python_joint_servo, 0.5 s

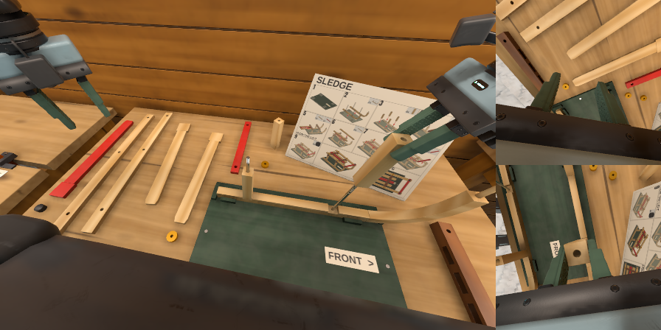R joints 147 58 -97 113 -57 80 145, 443 -205 308, 0 40 -92, 100 0 0, 28. L joints 156 71 -103 111 -71 106 92, 420 384 310, 0 0 -100, 77 -64 0, 52. Torso joints 379. Base. Head 10 52. Camera 198 13 514, 60 11 -79, 18 -98 0
right.servo_j([2.562, 1.019, -1.701, 1.974, -0.996, 1.392, 2.536])
right.gripper.move(0.028)
left.servo_j([2.717, 1.241, -1.800, 1.946, -1.239, 1.842, 1.601])
left.gripper.move(0.052)
torso.move(0.379)
base.move(0.000, 0.000, 0.000)
head.move(0.178, 0.910)

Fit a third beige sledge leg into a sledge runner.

right.servo_j([2.428, 1.057, -1.806, 2.066, -1.151, 1.215, 2.515])
right.gripper.move(0.000)
left.servo_j([2.714, 1.243, -1.802, 1.947, -1.241, 1.840, 1.601])
torso.move(0.380)
